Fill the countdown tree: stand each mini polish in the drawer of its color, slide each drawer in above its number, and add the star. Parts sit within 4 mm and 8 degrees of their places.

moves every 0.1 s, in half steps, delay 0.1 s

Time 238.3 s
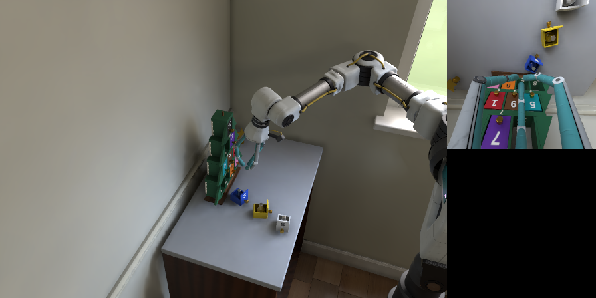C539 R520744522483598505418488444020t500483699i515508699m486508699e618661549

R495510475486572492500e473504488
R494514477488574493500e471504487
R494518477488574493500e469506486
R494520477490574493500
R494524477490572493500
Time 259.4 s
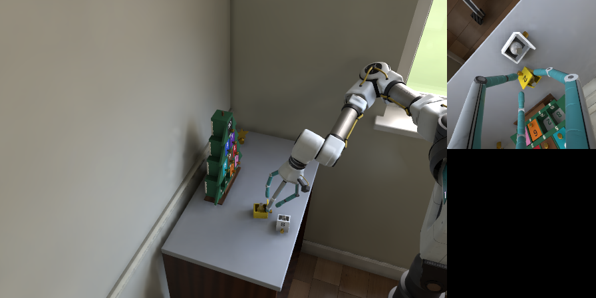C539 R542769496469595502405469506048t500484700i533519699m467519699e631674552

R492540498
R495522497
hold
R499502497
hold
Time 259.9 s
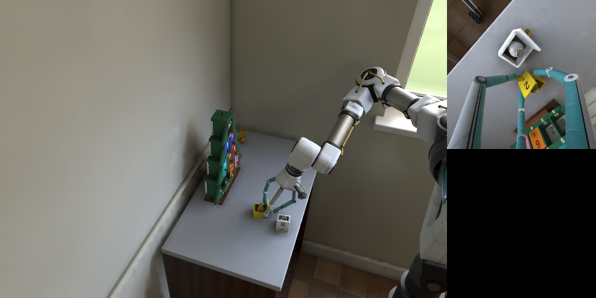C539 R541773496469595502405469506048t500484700i533519699m467519699e630677552

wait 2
Ri488493500m510494500
Ri487492500m513492500
Ri489494500m512493500
Ri488494500m514494500
Ri485493499m517494498
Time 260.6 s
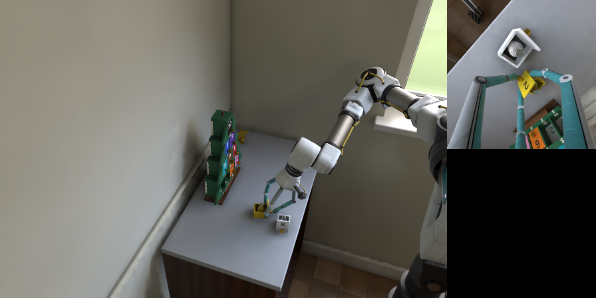C539 R541773496469595502405469506037t500484700i526514700m473514701e630677552

Ri482493497m520494496
Rt500501499i477493494m523494494
Rt500502499i476495494m524496494
Ri475496494m525497494
hold
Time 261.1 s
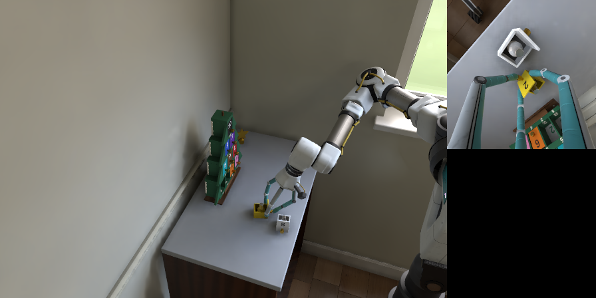C539 R541772496469595502405469506036t500485699i525513702m474513702e630677552

hold
R495484502
R485466503
R472438510e492462502
R462420516500504500500
R453420536500512500500
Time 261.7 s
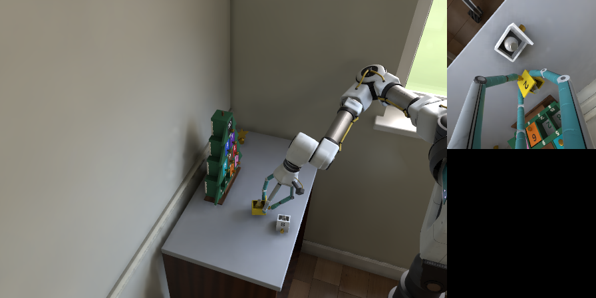C539 R537765497469595502405469506036t500485699i525513702m474513702e628673552

R449432557500522500500
R449460582501536498500
R450486596500542500500
R447508590502540501500
R444518574502530501500
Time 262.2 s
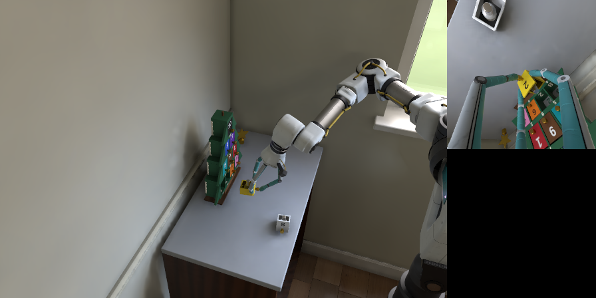C539 R527758514471595508409469527036t500485699i525513702m474513702e626669552

R447520548502518501500e465504488
R453518532e470504488
R469510515
hold
hold
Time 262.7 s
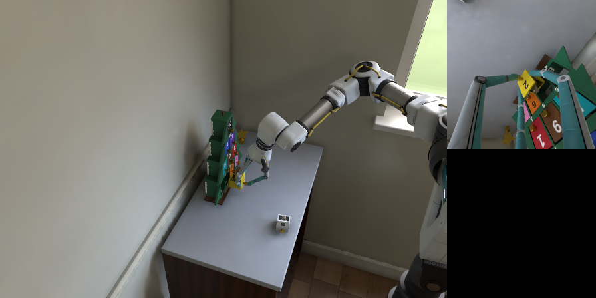C539 R518762521471595511411469534036t500485699i525513702m474513702e621670550

hold
R501498498
hold
R498498499
R490498501500502504500
R482496504
R477496506
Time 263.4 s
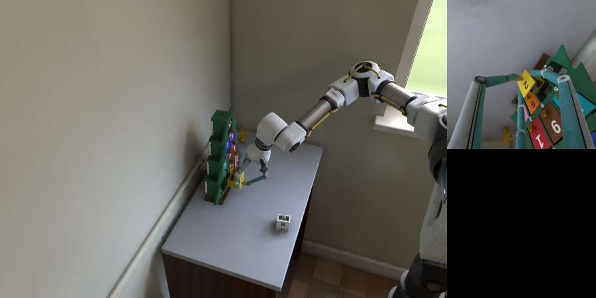C539 R516762522470595511412468535036t500485699i525513702m474513702e620670549

R473498508499502502500
R470498509
R470500509
R471500507
R478500506
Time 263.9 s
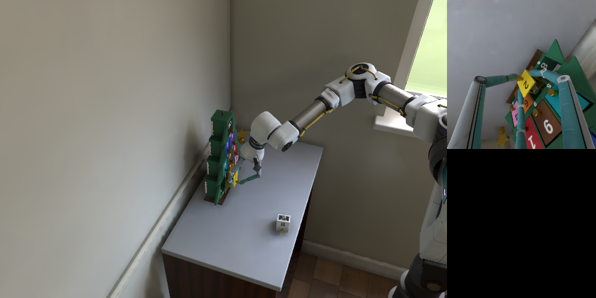C539 R511762524470595511412468535036t500485699i525513702m474513702e616671548

hold
hold
hold
hold
Rt500500501i513507500m490506500
Ri515508500m485508500
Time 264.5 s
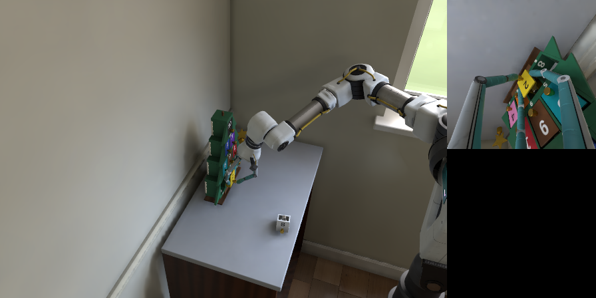C539 R509762525469595511412468535037t500485699i526514702m473515702e615671547

Ri515508500m485508500
R501498498i505503499m495503499
Ri496499499m504498499
Rt500500499i489498497m507497499
Ri485497497
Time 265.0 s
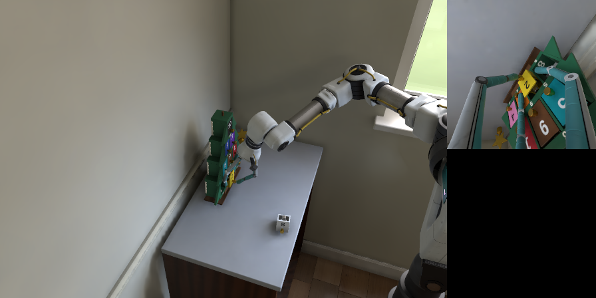C539 R509762525469595511412467535048t500485700i531518699m466519701e615671547

Ri494498499m503499500
Ri503500501
Ri507501502
hold
Ri502501500m500500499
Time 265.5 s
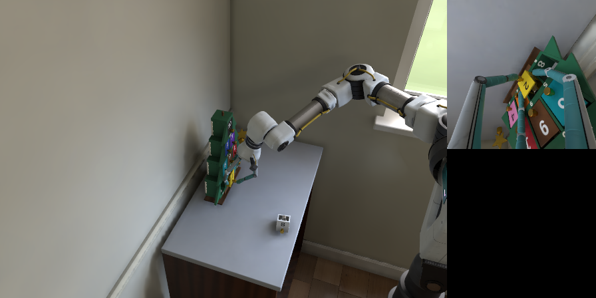C539 R509762525469595511412468535047t500485699i533518700m468518700e615671547

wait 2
R517498493
R533500493m500501500
R551506502
R556512514e550500520
R549516527e549498519
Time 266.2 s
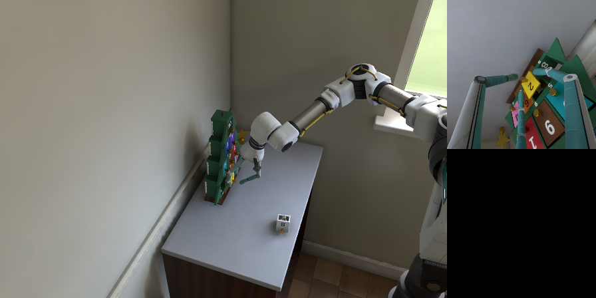C539 R515763525469594511412467535047t500485699i533519700m468519700e621672549

R537514532
R515508526
R496502516
R483498507
R478498504i500501499
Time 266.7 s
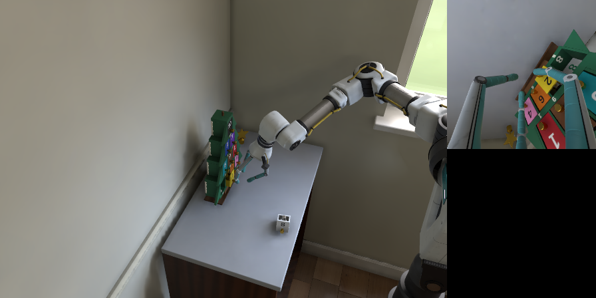C539 R518766530469595511412467535047t500485699i533518700m468519700e624672551

R478496502i499502499
R480496503i500501499
hold
Ri500500501
hold
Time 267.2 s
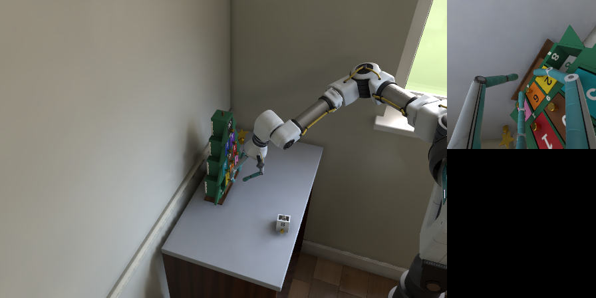C539 R515766531469595511412468535047t500485699i533518699m468519700e622672550

Ri501502502
Ri501504501
Ri501505501
R508494493i500506500
R524488486500498500500i499507499
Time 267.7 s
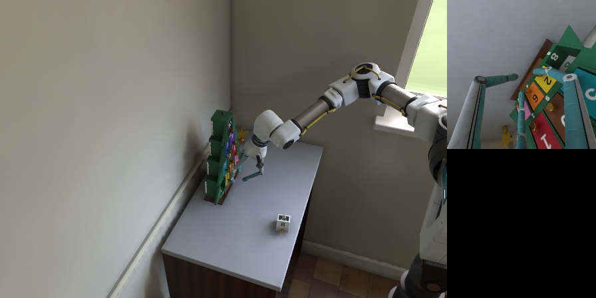C539 R515765531469595511412468535048t500485699i533520700m468519700e622672550

R539480466502492496500i498507498
R554472438502484492500i499501499
R560466414505476487500i501496500e507478504
R559462395505470482500i501495501e486470497
R557464385507466479500i500496500
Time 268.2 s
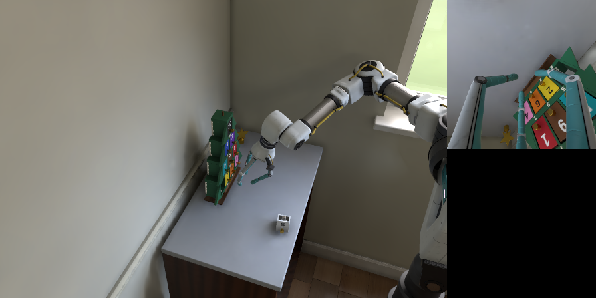C539 R525761519473596509407472524048t500485699i533521699m468519700e624669551

R557466378509462475500i500498500
R556472376514462474500
R557478374518462471500
R555484373524464468500
R554492370531464464500e373480424
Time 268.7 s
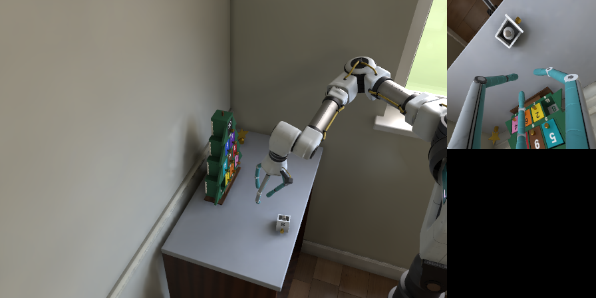C539 R538755492490598516401491494048t500485699i533519699m468519700e610664545

R553500372533464463500e362482405
R551506375533466463500e362488389
R545516395529472468500
R534526425522480476500
R519526456513488484500
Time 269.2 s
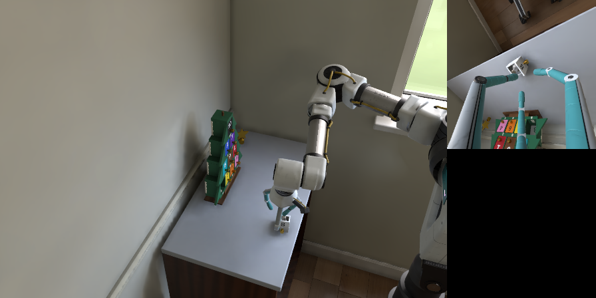C539 R548758472507593535405516475048t500485699i533519699m468519700e584663525

R511518479
hold
hold
hold
hold
Rt500486500i488493501
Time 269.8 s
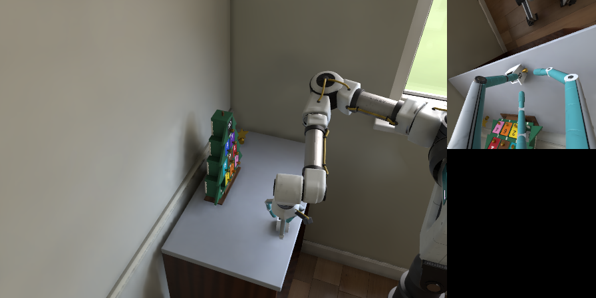C539 R549760470508593537406519473048t500485699i533519699m468519700e581664522

hold
Rt500486500i488493501
Rt500489500i488493499
hold
hold
